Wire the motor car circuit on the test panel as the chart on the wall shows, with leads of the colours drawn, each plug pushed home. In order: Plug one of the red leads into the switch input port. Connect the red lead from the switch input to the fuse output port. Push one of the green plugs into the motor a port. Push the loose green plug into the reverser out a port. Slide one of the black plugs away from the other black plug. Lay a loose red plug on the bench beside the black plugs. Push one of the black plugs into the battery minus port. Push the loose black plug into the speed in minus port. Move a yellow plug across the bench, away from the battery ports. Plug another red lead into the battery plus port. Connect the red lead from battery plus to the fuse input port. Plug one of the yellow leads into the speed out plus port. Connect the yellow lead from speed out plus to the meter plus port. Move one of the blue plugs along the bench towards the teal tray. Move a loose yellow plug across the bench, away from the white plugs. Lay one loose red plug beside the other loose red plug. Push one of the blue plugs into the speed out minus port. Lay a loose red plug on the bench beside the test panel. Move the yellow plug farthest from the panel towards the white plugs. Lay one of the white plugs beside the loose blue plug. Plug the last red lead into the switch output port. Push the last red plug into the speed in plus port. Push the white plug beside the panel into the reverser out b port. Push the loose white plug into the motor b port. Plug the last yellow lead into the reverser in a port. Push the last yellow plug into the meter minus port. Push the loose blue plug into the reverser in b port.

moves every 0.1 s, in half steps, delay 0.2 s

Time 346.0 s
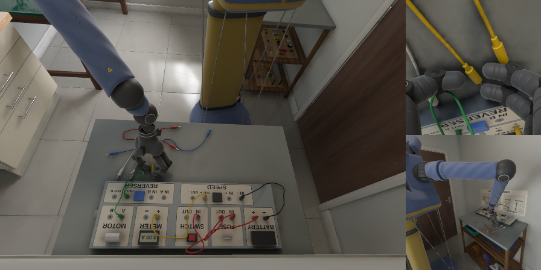C559 R467696326501592462592485464020t500478658i515521660m485521660e398544409

hold
hold
hold
hold
Rt500503500i500497500m500497500
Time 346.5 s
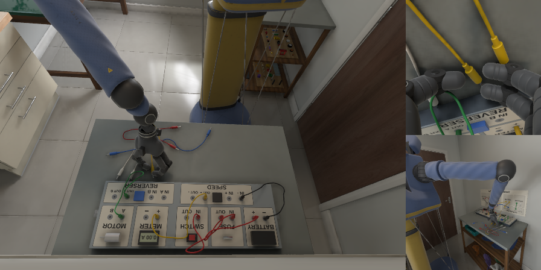C559 R467696326501593462592485464020t500478659i515521660m485521660e398544409

R499498504t500505500i500495500m500495500
Ri500495500
Rt500504500i500495500m500495500
R502498502t500503500i500495500m500495500
Rt500503500m500495500
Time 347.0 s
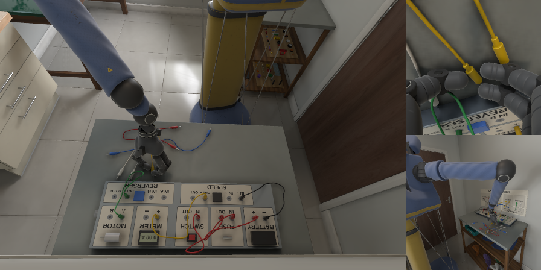C559 R467696326501592462592485464012t500482659i515517660m485517660e398544410

Rt500504500i500496501m500495500
Rt500504500i500496501m500495500
Rt500501500i500496501m500495500
Rt500502498i500498499m500499499
Rt500506495i500496497m500498497
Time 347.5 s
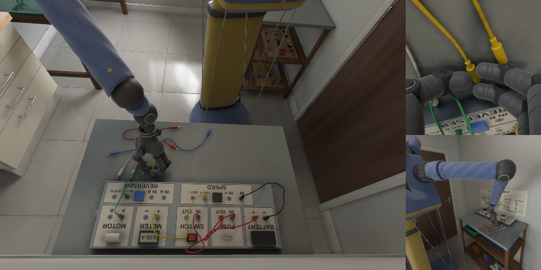C559 R467695326501593462592485464002t500487659i515512660m485510660e398544410

Rt500509494i500493496m500496497
hold
Ri500491496
Rt500509495i500490496
R502492502i500490496m500499501
